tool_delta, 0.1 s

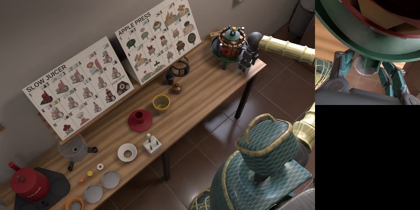R 482 1498 1132, 0 100 0, 77 0 64, 74. Base. Camera 2323, -5 87 50, 100 5 0

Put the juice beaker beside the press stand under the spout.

R498500499
